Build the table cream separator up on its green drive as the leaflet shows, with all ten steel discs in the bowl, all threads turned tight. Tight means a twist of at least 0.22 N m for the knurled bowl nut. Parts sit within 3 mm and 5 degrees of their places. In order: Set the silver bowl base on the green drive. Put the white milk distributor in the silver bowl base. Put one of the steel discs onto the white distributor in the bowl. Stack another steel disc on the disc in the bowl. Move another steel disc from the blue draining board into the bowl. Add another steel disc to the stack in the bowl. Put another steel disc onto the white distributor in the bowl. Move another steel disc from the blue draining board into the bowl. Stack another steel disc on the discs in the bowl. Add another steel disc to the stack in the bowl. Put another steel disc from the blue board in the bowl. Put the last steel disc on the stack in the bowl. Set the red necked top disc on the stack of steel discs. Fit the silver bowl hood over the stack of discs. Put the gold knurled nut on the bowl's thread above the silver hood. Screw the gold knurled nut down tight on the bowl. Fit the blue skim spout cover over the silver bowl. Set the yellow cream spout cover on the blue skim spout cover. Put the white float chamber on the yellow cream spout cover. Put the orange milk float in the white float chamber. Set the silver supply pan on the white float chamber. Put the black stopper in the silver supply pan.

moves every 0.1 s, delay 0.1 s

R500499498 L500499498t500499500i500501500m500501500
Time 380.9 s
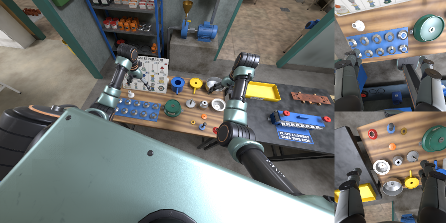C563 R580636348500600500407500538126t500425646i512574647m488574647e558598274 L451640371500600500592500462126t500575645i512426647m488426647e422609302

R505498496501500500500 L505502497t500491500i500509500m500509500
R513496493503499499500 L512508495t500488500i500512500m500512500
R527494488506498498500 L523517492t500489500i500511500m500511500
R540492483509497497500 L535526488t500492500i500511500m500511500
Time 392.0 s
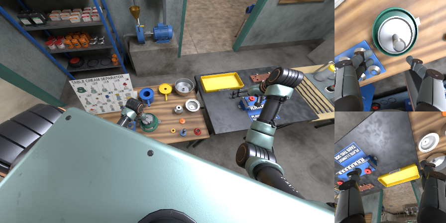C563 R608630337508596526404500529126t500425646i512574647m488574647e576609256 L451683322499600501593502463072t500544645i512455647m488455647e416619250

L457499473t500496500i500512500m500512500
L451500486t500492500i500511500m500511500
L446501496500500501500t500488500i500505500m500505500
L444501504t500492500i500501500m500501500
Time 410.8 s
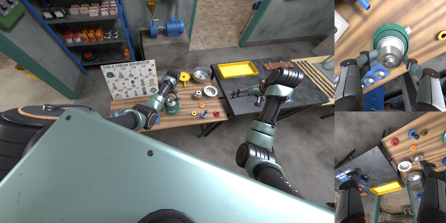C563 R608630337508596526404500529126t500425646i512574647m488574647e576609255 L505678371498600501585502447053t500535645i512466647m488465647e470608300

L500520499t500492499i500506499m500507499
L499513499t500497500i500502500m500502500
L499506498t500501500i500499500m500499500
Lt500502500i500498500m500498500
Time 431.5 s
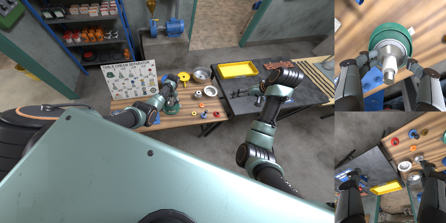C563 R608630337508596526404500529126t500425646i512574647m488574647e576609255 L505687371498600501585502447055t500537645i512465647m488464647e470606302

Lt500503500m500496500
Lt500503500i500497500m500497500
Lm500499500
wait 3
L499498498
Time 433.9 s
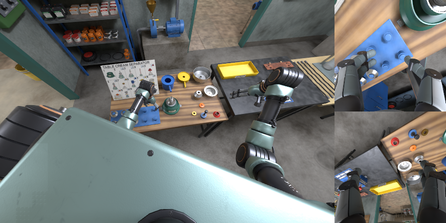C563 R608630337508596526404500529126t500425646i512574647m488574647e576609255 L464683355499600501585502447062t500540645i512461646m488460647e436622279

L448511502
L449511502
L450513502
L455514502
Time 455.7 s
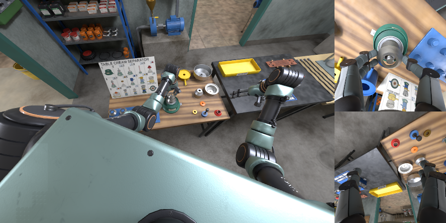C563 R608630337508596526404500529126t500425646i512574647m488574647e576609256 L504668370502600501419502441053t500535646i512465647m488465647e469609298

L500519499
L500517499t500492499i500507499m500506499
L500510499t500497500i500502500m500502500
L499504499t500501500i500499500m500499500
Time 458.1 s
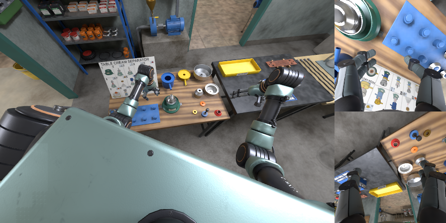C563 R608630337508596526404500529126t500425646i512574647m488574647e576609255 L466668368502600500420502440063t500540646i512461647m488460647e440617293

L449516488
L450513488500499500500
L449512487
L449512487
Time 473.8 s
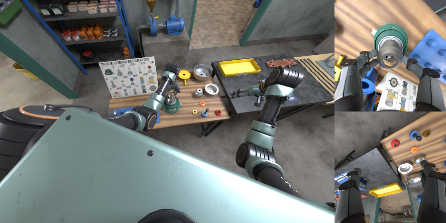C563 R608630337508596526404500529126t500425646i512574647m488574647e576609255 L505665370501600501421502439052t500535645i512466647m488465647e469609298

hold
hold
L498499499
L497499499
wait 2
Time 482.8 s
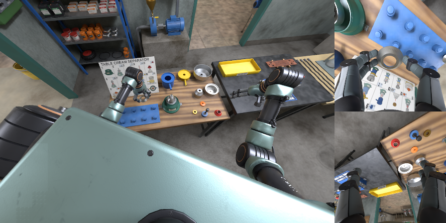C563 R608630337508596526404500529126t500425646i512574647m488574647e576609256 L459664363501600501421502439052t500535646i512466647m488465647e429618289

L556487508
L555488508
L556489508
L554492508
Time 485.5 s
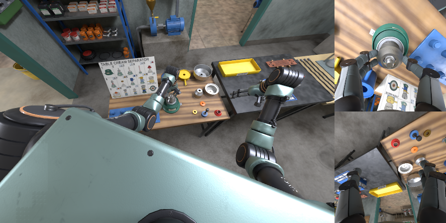C563 R608630337508596526404500529126t500425646i512574647m488574647e576609255 L505671370501600501421502439052t500535646i512466647m488465647e469609298

L499509499t500497500i500502500m500502500
L500504499t500501500i500499500m500499500
Lt500502500i500498500m500498500
Lt500503500i500497500m500497500
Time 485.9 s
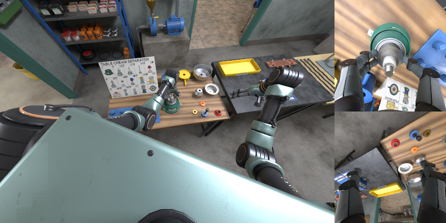C563 R608630337508596526404500529126t500425646i512574647m488574647e576609255 L505676370501600501421502439054t500536646i512465647m488465647e468609298

L499499499t500504500i500496500m500496500
Lt500503500
L499498499m500498500
L499491499
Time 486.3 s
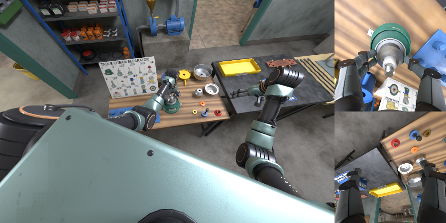C563 R608630337508596526404500529126t500425646i512574647m488574647e576609255 L505676370501600501421502439062t500540646i512462647m488461647e468609298

L499481499
L500467499
L500458499
L499463499
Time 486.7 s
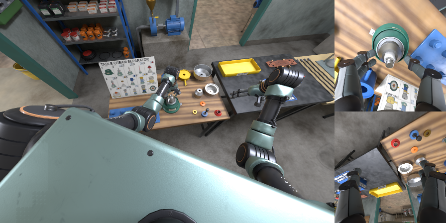C563 R608630337508596526404500529126t500425646i512574647m488574647e576609255 L505666370502600501421502439063t500541646i512461647m488460647e469609297

L499474499
L499486499
hold
hold
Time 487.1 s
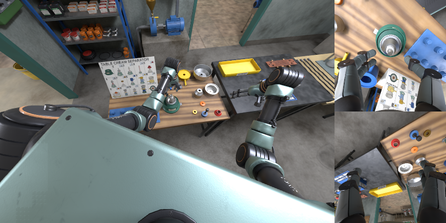C563 R608630337508596526404500529126t500425646i512574647m488574647e576609255 L505657370501600501421502439063t500541646i512461647m488460647e470609298

R499498499 L500499499
R499494499e500494501 L500494499e500493502
R499486499e500485501 L500486499e500485502
R499478499e500479502 L499478499e500478502
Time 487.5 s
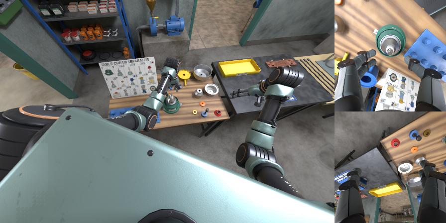C563 R608630337508596526404500529126t500425646i512574647m488574647e576609255 L505657370501600501421502439063t500541646i512461647m488460647e470609298

R499474498e501477503 L499474499e500477502
R499472499e501476503 L499473499e501477503
R500477499e501478502 L499477499e501478502
R500484499e499480500 L499484499e500479502
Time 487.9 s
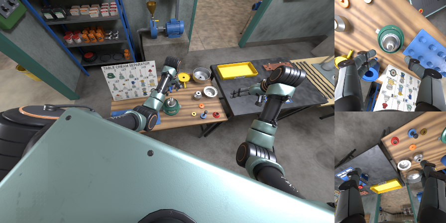C563 R608628337508596526404500529126t500425646i512574647m488574647e576609256 L505655370501600501421502439063t500541646i512461647m488460647e470610298

R499492499e499487499 L499492499e500485502
L499498499
hold
hold
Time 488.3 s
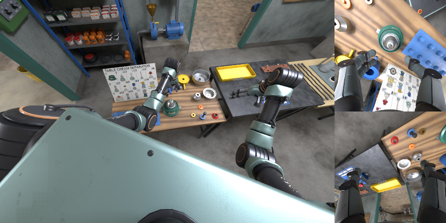C563 R608631337508596526404500529126t500425646i512574647m488574647e576609255 L505657370501600501421502439063t500541646i512461647m488460647e470609298

hold
L492501496
L483505493
L470511489
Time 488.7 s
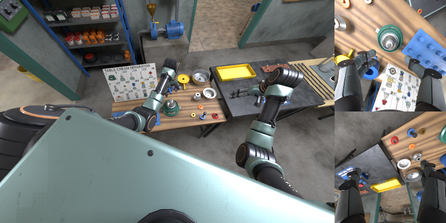C563 R608630337508596526404500529126t500425646i512574647m488574647e576609255 L502658369501600501421502439063t500541646i512461647m488460647e469609297

L459515486
L453518483
L451518482
L451518482
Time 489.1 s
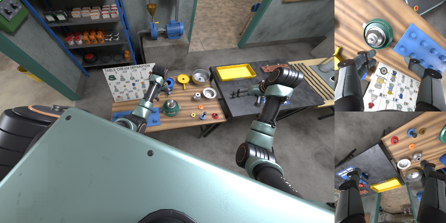C563 R608630337508596526404500529126t500425646i512574647m488574647e576609255 L486665364501600501421502439063t500541646i512461647m488460647e457616291

R500499499 L451517482
L451517482
L452516482
L453516482500499500500
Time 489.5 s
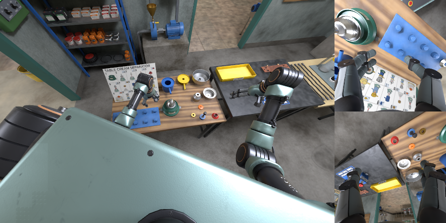C563 R608630337508596526404500529126t500425646i512574647m488574647e576609255 L463673356501600501421502439063t500541646i512461647m488460647e432621281

L452516481
L452516481
L453515482
L453515482
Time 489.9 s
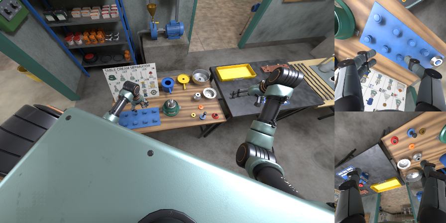C563 R608630337508596526404500529126t500425646i512574647m488574647e577609256 L445680350501600501421502439063t500541646i512461647m488460647e416618276

L452515481
L451515481
L452516481
L452516481
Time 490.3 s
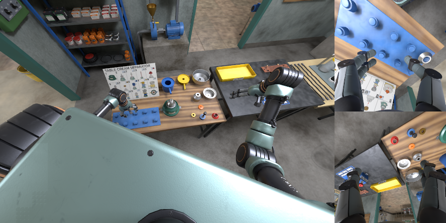C563 R608630337508596526404500529126t500425646i512574647m488574647e577609256 L425687342501600501421502438063t500541646i512461647m488460647e397609270

L452516481
L454516481
L453517481
L455517482
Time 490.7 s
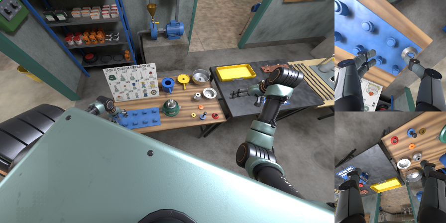C563 R608630337508596526404500529126t500425646i512574647m488574647e577609256 L402695334502600501421502438063t500541646i512461647m488460647e382597267

L460517484
L472515488
L485513493
L495512497
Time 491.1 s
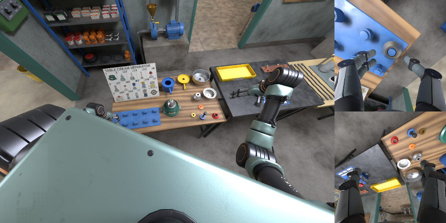C563 R609630337508596526404500529126t500425646i512574647m488574647e577609256 L390701330502600501421502438063t500541646i512461647m488460647e380594266

L499510498
L501506499
hold
hold
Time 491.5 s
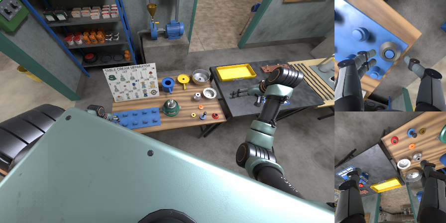C563 R608630337508596526404500529126t500425646i512574647m488574647e577609256 L389705330502600501421502438063t500541646i512461647m488460647e383598266

hold
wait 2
L502498498
hold
hold
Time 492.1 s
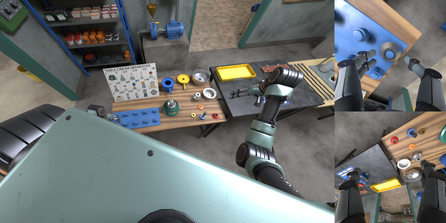C563 R608630337508596526404500529126t500425646i512574647m488574647e577609256 L389705329501600501421502438063t500541646i512461647m488460647e383598266

hold
L501505499
L502511499
L502515499
L501515500t500496500i500504500m500504500
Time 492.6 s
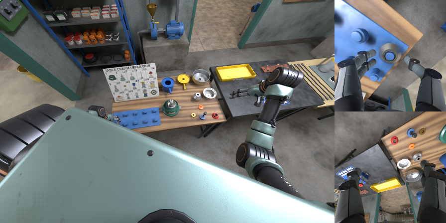C563 R608630337508596526404500529126t500425646i512574647m488574647e577609256 L389708329502600501421502438063t500541646i512461647m488460647e385600266

L501511499t500495500i500505500m500505500
L500505499t500495500i500505500m500505500
L500501499t500495500i500505500m500505500
Lt500498500i500501500m500502500
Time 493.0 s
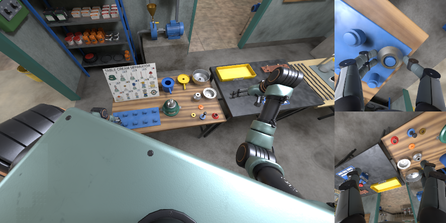C563 R608630337508596526404500529126t500425646i512574647m488574647e577609256 L389713329502600501421502438055t500537646i512465647m488464647e389604267

L500499498500501500500t500494499i500504499m500504499
L500498499t500490498i500506499m500507499
L500491499t500489498i500507499m500508499
L501484500t500489498i500508499m500509499
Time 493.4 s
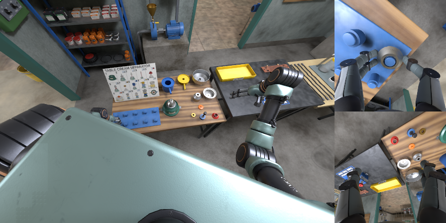C563 R608630337508596526404500529126t500425646i512574647m488574647e577609256 L389713329502600501421502439053t500536646i512466647m488465647e389604267

L504481500
L509481502
L522478507
L535476512
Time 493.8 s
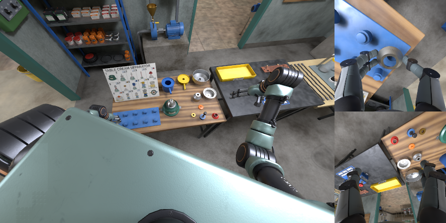C563 R609630337508596526404500529126t500425646i512574647m488574647e577609256 L394704331502600501421502439052t500535646i512466647m488465647e384599266

L542475515
L546476516
L548476516
L548477516
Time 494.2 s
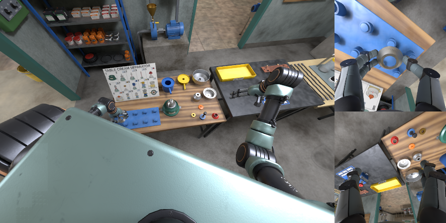C563 R608630337508596526404500529126t500425646i512574647m488574647e577609256 L410695337501600501421502439052t500535646i512466647m488465647e387601267

L548478516
L549480516
L548481516
L549482517
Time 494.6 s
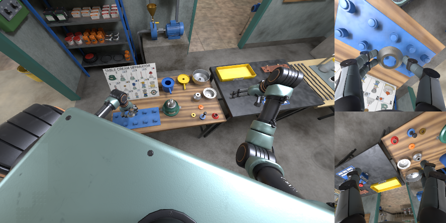C563 R608630337508596526404500529126t500425646i512574647m488574647e577609256 L430686344501600501421502439052t500535646i512466647m488465647e398610270

L549483518
L549485517
L549486517
L550487517
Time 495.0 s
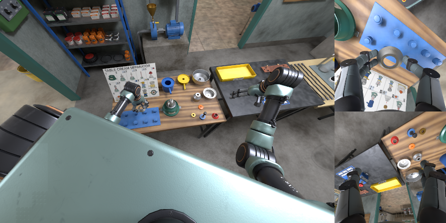C563 R608630337508596526404500529126t500425646i512574647m488574647e576609256 L451680351501600501421502439052t500535646i512466647m488465647e418619275

L550488517
L550489518
L550490518
L550491518
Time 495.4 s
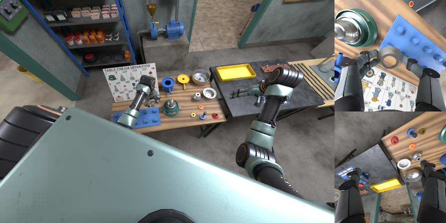C563 R608630337508596526404500529126t500425646i512574647m488574647e576609256 L473675359501600501421502439052t500535646i512466647m488465647e440621283

L550493517
L549495517
L548499517
L541504515
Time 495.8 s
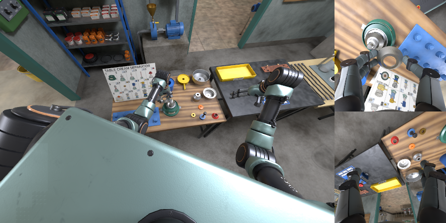C563 R608630337508596526404500529126t500425646i512574647m488574647e576609255 L496673367501600501421501439052t500535646i512466647m488465647e463613294

L528510510
L513513504
L504513501
L500512499
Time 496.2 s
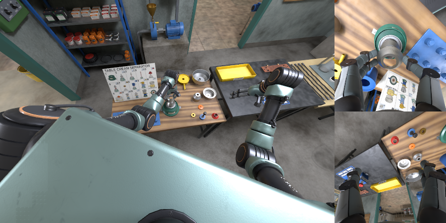C563 R608630337508596526404500529126t500425646i512574647m488574647e576609255 L504678370501600501421501439052t500535646i512466647m488465647e468609298

hold
L499501499
hold
hold
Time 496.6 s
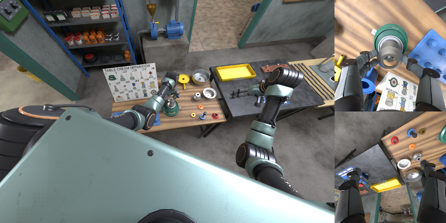C563 R608630337508596526404500529126t500425646i512574647m488574647e576609255 L505681370501600501421502439052t500535646i512466647m488465647e468609299

hold
hold
L498499499
hold
hold
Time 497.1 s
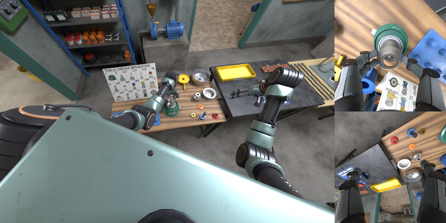C563 R608630337508596526404500529126t500425646i512574647m488574647e576609255 L505681370501600501421502439052t500535646i512466647m488465647e468609299

L499499499
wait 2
L500507498
L500515497
L500519498
L500517499t500492499i500506499m500507499
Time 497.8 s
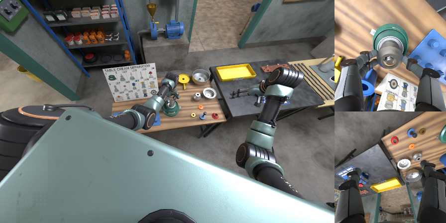C563 R608630337508596526404500529126t500425646i512574647m488574647e576609255 L505684370501600501421502439052t500535646i512466647m488465647e468608300

L499512499t500497500i500502500m500502500
L499505499t500501500i500499500m500499500
Lt500502500i500498500m500498500
L499499498t500503500i500497500m500497500
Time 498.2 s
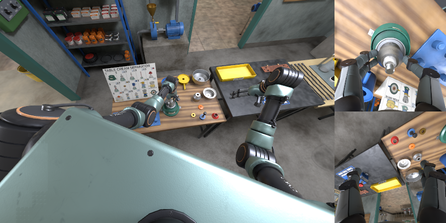C563 R608630337508596526404500529126t500425646i512574647m488574647e576609255 L505690370501600501421502439054t500536646i512466647m488464647e469607302

Lt500503500i500496500m500496500
Lt500503500i500496500m500497500
L499498499m500499500
L499490499
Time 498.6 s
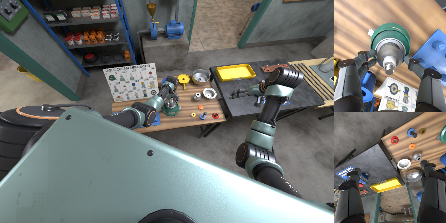C563 R608630337508596526404500529126t500425646i512574647m488574647e576609255 L505690370501600501421502439062t500540646i512462647m488461647e469607302

L499481498
L496468498501501500500
L491460496502503502500
L483465494504507504500
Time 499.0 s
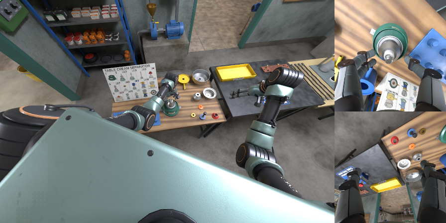C563 R608630337508596526404500529126t500425646i512574647m488574647e576609255 L504680370501600502420502440063t500541646i512461647m488461647e468609298

L476476493507510505500
L466491491510514506500
L458502488512517507500
L452511486514519508500
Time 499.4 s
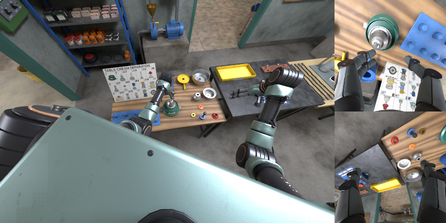C563 R608630337507596526404500529126t500425646i512574647m488574647e576609255 L492672367495599515411502455063t500541646i512461647m488461647e463616288

L450515486516520507500
L449518485517521506500
L450519485518521504500
L452521486518521503500
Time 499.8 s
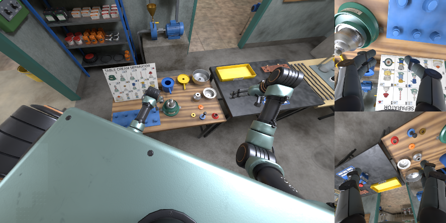C563 R608630337508596526404500529126t500425646i512574647m488574647e576609256 L471679362494592539401501484063t500541646i512461647m488461647e447624268

L454521487517520502500
L465516489513516500500
L477509493509510499500
L489505496505505499500
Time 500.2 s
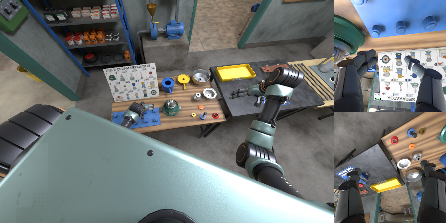C563 R608630337508596526404500529126t500425646i512574647m488574647e577609256 L455687358506581558400500510063t500541646i512461647m488461647e423622254

L497501498502502500500
hold
hold
hold
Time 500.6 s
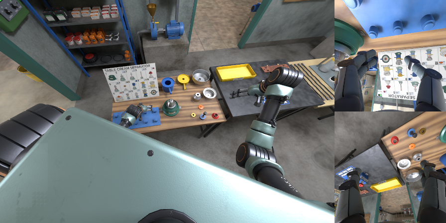C563 R608630337508596526404500529126t500425646i512574647m488574647e576609256 L453687358508580560401500513063t500541646i512461647m488461647e418620252

hold
B500500502
B502499510
B504497520
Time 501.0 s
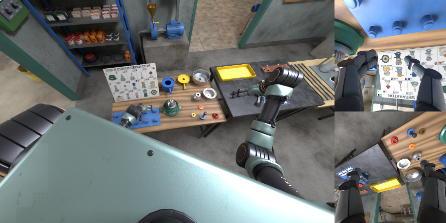C563 R608630337508596526404500529126t500425646i512574647m488574647e577609256 L453687358508580560401500513063t500541646i512461647m488461647e418620252

L500500500 B507495531
B509494542
B511493551
B512492559
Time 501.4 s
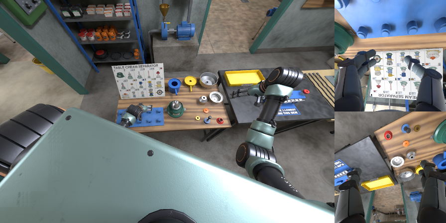C563 R608630337508596526404500529126t500425646i512574647m488574647e577609254 L453687358508580560401500513063t500541646i512461647m488461647e418620253

B513491565
B515490571
B516490576
B516490579
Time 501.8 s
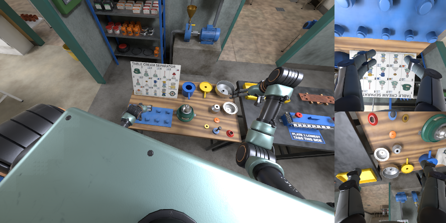C563 R608630337508596526404500529126t500425646i512574647m488574647e577609253 L453687358508580560401500513063t500541646i512461647m488461647e418620254

B517489580
B517489581
B517490580
B516490576
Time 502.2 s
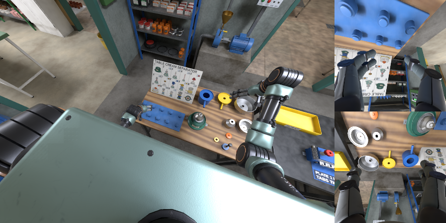C563 R608630337508596526404500529126t500425646i512574647m488574647e576609253 L453688358508580560401500513063t500541646i512461647m488461647e418620253

B515490572
B514491567
B512492560
B510493552
